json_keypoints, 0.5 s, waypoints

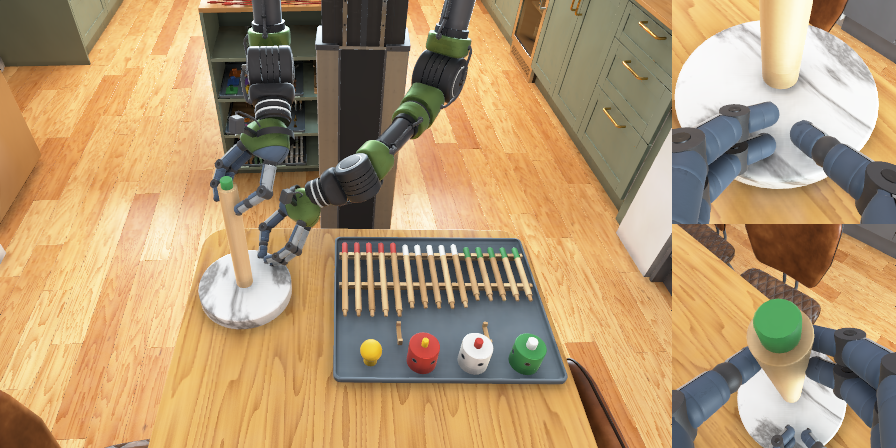R 589 -225 1189, 55 -49 -68, -66 -75 1, 25, tips 0 -22 144, 12 20 146, -12 20 146. L 538 -187 1000, 63 -54 -56, -66 -75 -1, 8, tips 0 13 145, 12 -12 147, -12 -12 147. Base. Camera 1237 -34 1762, -72 -2 -69, -3 100 0
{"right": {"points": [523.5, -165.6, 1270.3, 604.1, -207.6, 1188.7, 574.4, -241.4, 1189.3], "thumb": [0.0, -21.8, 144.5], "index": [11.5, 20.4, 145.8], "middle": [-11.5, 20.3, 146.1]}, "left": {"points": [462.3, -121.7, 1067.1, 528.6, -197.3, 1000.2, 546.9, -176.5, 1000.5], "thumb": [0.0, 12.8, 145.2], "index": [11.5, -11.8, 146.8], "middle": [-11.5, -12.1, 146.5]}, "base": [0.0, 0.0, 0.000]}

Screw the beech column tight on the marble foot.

{"right": {"points": [583.7, -133.6, 1269.0, 609.1, -220.2, 1188.5, 579.3, -223.6, 1188.4], "thumb": [0.0, -14.8, 142.5], "index": [11.5, 15.4, 144.7], "middle": [-11.5, 14.4, 145.0]}, "left": {"points": [464.0, -119.9, 1053.7, 525.3, -198.6, 984.5, 550.1, -170.4, 984.5], "thumb": [0.0, 13.6, 145.9], "index": [11.5, -12.4, 147.1], "middle": [-11.5, -30.3, 152.5]}, "base": [-0.1, 0.0, 0.000]}
